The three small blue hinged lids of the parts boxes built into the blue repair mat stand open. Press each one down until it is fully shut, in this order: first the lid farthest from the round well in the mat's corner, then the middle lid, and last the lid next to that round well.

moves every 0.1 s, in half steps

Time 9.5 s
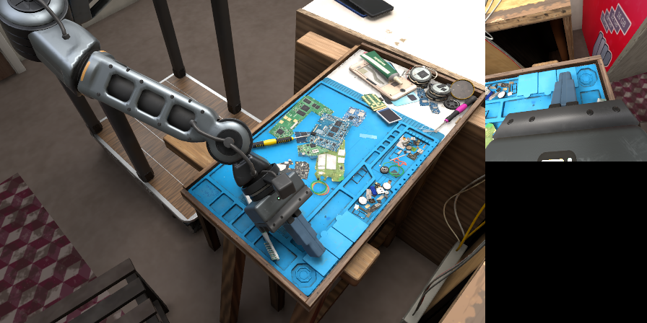C552 R517642313557561445430500428000e410570382

R496504505501500503540
R493484508501500503540
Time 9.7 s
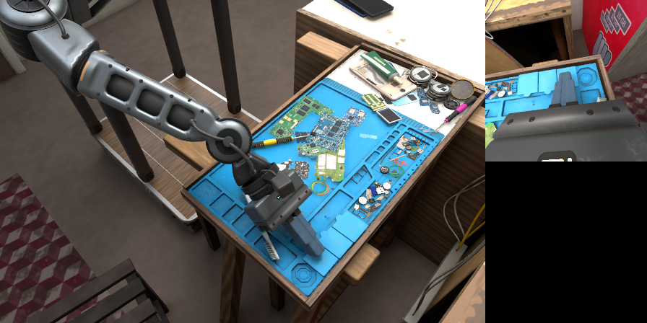C552 R517642313557561445430499428000e409570382

R487458515502500501540
R473428525501500498540
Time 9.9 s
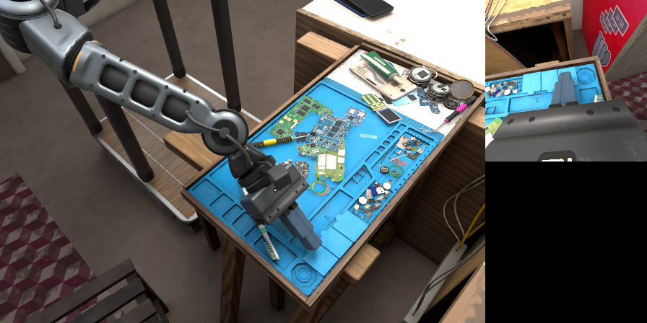C552 R515636315557561445430500428000e408566383

R463418537499500497540
R455420545496500499540
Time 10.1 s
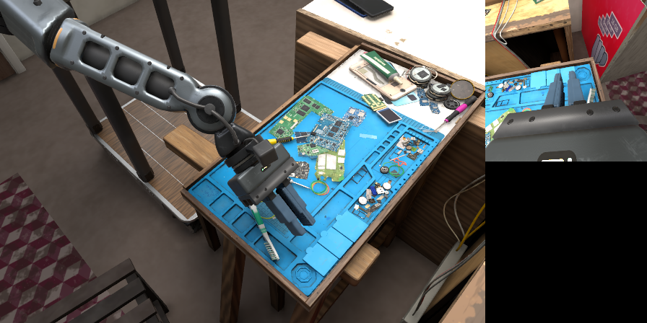C552 R510628319557560444430500428017e403559386

R454428548496500499540
R452438548497500497540
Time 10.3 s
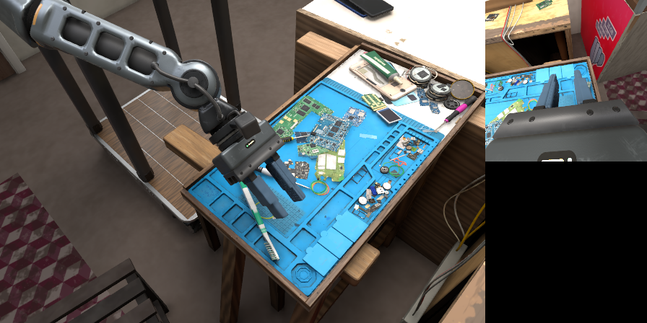C552 R505620325557559443430499429035e396553391

R457450543499500497540e448472545
R467464534499500497540e462482536
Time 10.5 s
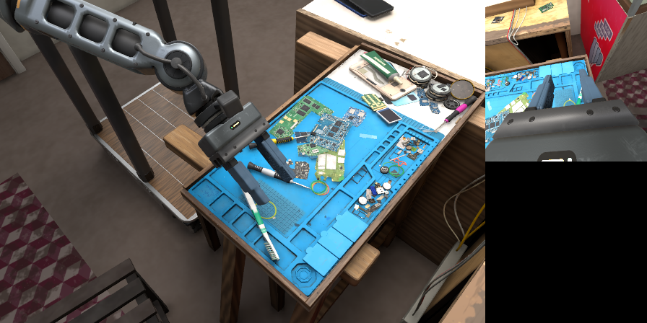C552 R501616329558558443430500429053e391550396

R480476523499500497540e478486523
R490488512500498500536e491492510
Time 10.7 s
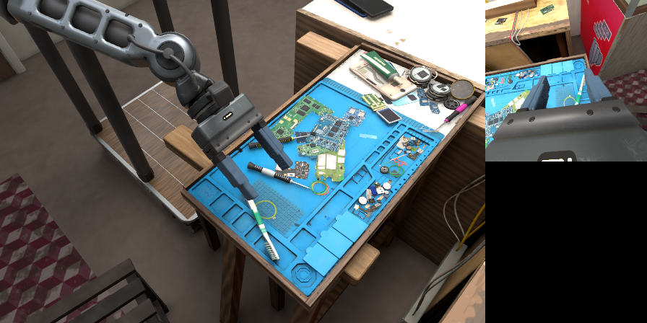C552 R499614331558558443430500429067e388549399

R497494503500498500500e499498502
Re500502500
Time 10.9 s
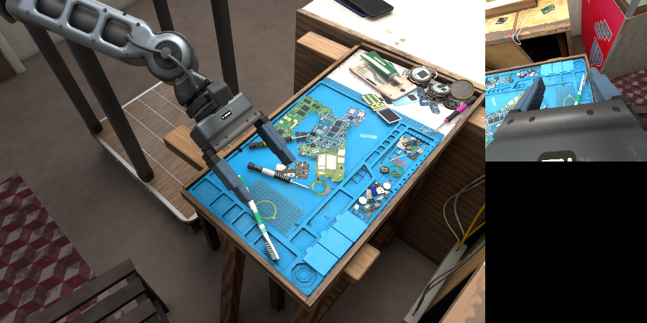C552 R499614331559558443430500428089e388548399

hold
hold
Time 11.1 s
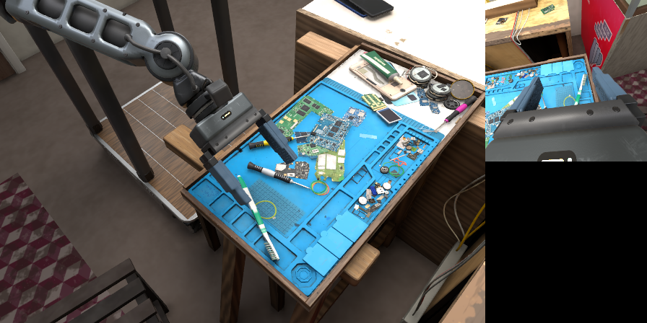C552 R499614331559558443430500428094e388548399

hold
hold
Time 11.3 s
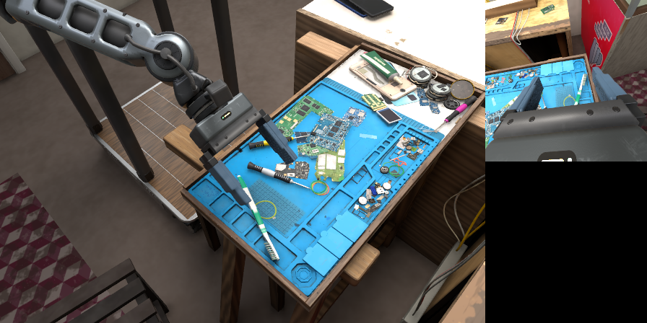C552 R499614331559558443430500428094e388548399

hold
hold
